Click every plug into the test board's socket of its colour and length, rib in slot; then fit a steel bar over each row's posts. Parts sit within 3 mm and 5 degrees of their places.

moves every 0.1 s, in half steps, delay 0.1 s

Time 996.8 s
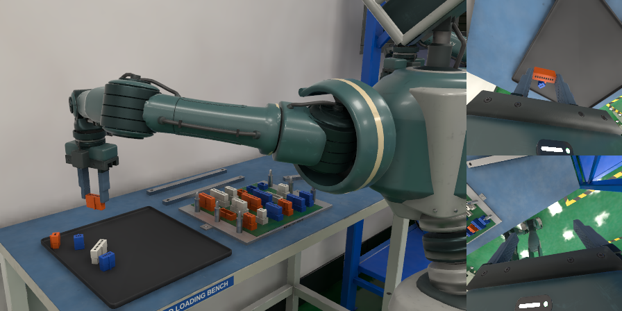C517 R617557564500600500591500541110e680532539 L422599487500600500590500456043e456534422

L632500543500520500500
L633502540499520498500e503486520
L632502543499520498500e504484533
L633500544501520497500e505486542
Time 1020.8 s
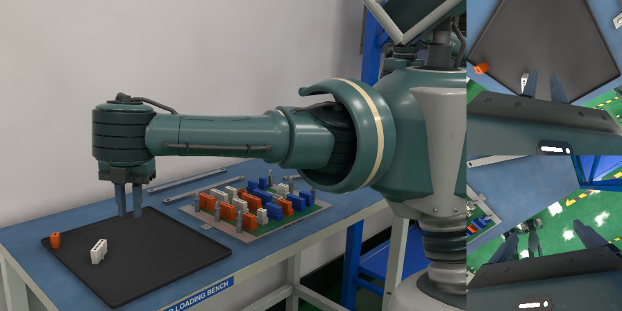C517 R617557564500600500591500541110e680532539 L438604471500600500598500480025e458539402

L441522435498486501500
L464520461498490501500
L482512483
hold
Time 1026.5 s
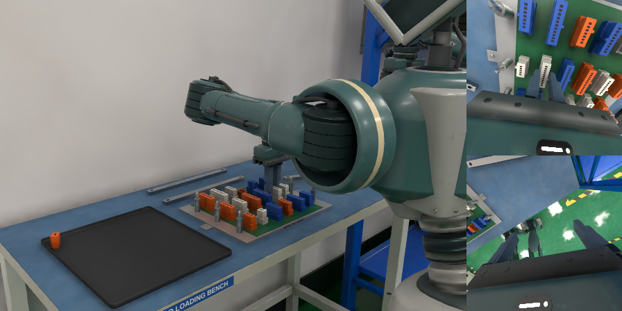C517 R617557564500600500591500541110e680532539 L524614539500600499426500433017e483541479

L498524501
hold
L498510501
L498500501e499492498
L499498503
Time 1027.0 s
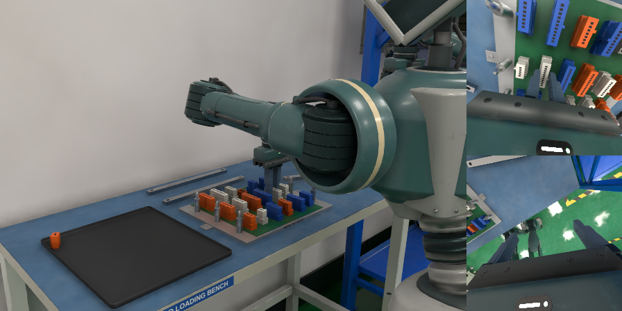C517 R617557564500600500591500541110e680532539 L524615539500600500426500433017e483542479

hold
hold
hold
L499498503500500500510
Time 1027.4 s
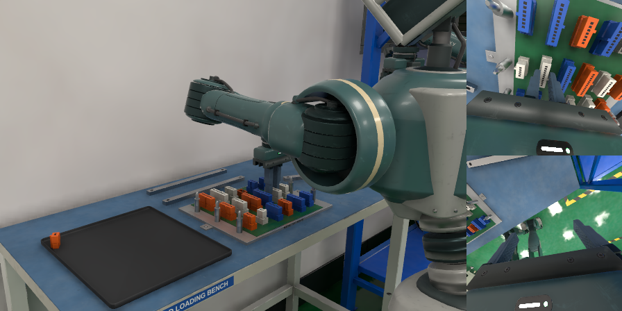C517 R617557564500600500591500541110e680532539 L524615539500600500426500433017e483541479

L498498501500500500506
L500496500
L502480499
L499462498500500500504
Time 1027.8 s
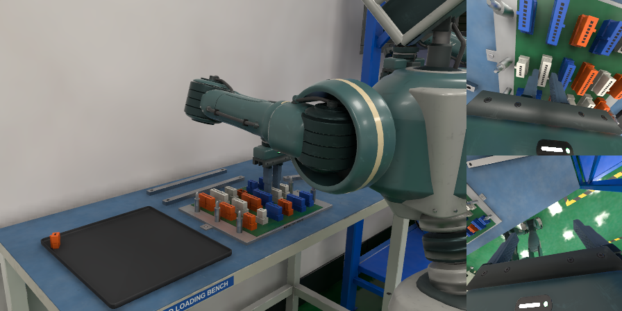C517 R617557564500600500591500541110e680532539 L524614539500600499426500433023e483541479

L483452492500496500500
L464452480500492500500
L433470464500484500500
L406490450500478500500
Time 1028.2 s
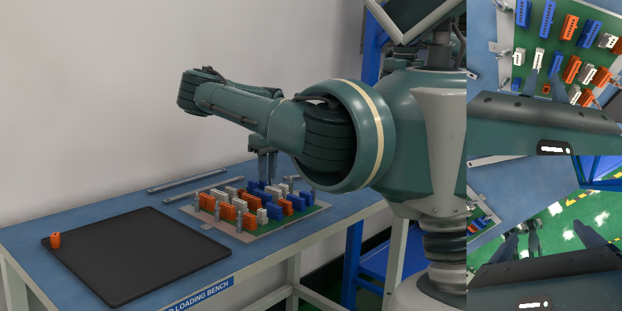C517 R617557564500600500591500541110e680532539 L518604536500600500429500430027e480536475

L388500440500474500500
L381500437500472500500e440494408
L380500436500472500500e450494408
L382500434500472500500e458498406
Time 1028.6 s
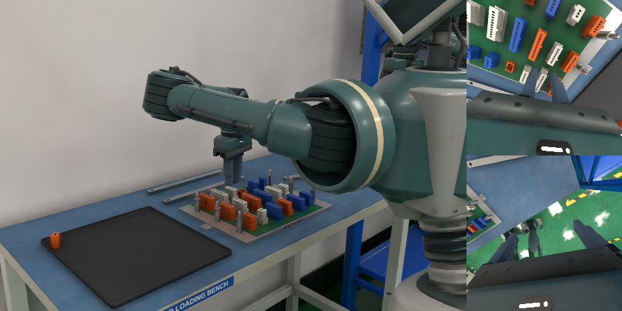C517 R617557564500600500591500541110e680532539 L493603523500600500445500417027e466534457

L382500434498472501500
L381500437498472501500
L380500436498472501500
L380502436500472500500
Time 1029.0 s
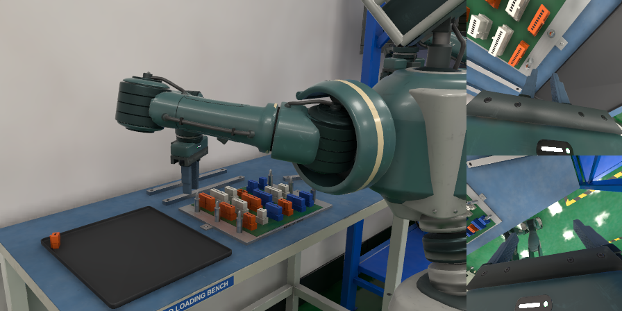C517 R617557564500600500591500541110e680532539 L467603508500600500464500407027e458535437

L380500436500472500500
L380500436498472501500e496502448
L381500437498472501500
L381500437500472500500
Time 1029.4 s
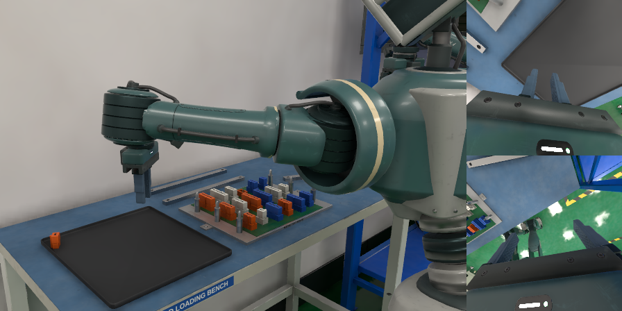C517 R617557564500600500591500541110e680532539 L441603494500600500485500401027e456537422

L382502434500472500500
L383502436501472502500
L388512440499472503500
L396522447498476501500
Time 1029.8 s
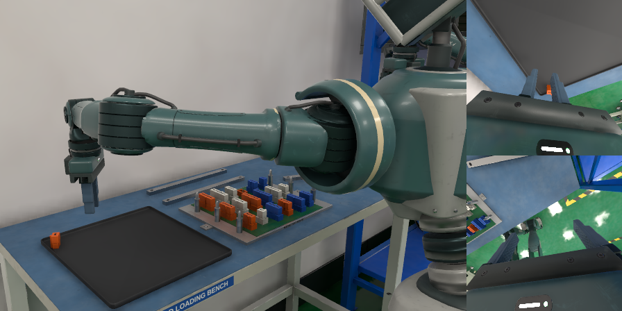C517 R617557564500600500591500541110e680532539 L415604479501600500507500400027e456539417

L424524460500482500500
L452520476501490502500
L478510490499496503500
hold
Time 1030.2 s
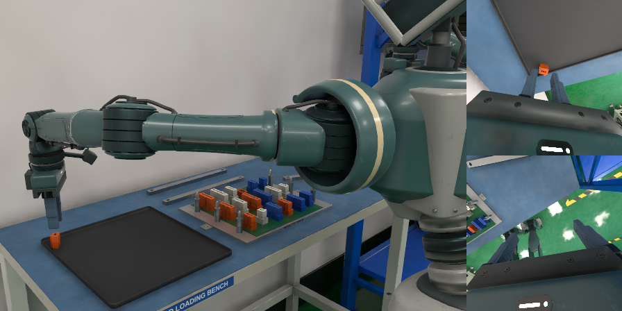C517 R617557564500600500591500541110e680532539 L400609471501600500518500402027e456543422

hold
hold
L499512503
L499526503500502500500
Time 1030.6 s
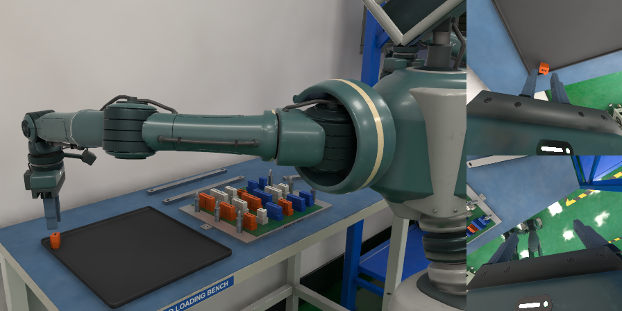C517 R617557564500600500591500541110e680532539 L400609471500600500519500402027e456543423

L499532503
L500530500
L500526500e500502504
L500516500500502500473
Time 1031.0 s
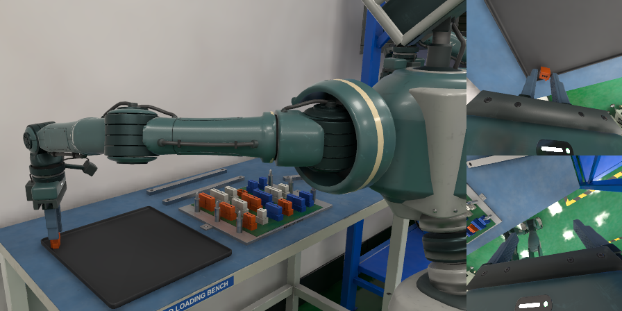C517 R617557564500600500591500541110e680532539 L400615471500600500518500402027e456546424

L500506500
hold
L500502500
L500498500
L500480500
